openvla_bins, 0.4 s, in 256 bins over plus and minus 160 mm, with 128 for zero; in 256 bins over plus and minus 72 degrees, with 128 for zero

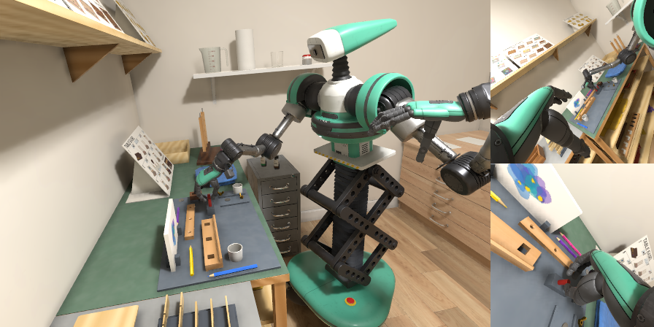R -138 128 1073, 5 80 60, -99 12 -7, 15, tips 16 34 123, 23 64 125, 6 64 125, -10 40 65, -21 39 59. L 349 -46 650, -36 76 53, 79 55 -25, 96, tips 15 12 123, 21 -106 124, 4 -106 125, -13 -107 122, -28 -104 102. Base. Camera 1315, -8 -94 -34

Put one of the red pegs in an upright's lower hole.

128 136 131 128 128 128 59 127 124 129 128 129 129 128 129 129 128 128 129 128 128 128 128 128 128 128 128 128 255 128 128 128 128 128 128 128 128 128 128 128 128 128 128 128 128 128 128
